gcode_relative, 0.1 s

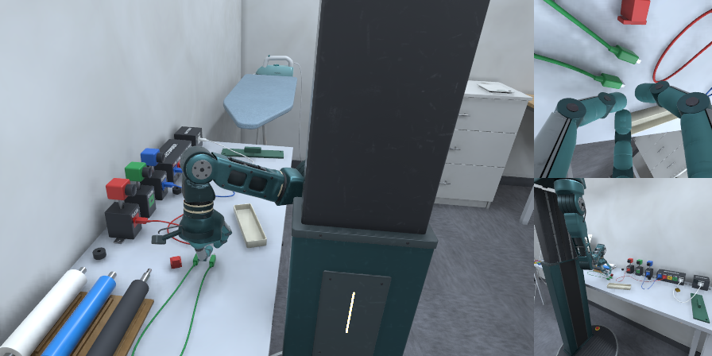R 11 306 59, 50 0 -87, 87 -1 50, 14, tips 0 -5 151, 20 12 152, -16 9 152. Base. Camera -679 122 596, 89 7 -45, 10 -99 4

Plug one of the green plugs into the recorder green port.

G91 G1 X1.9 Y5.0 Z-6.1 A0.0 B0.0 C0.0 S14.1
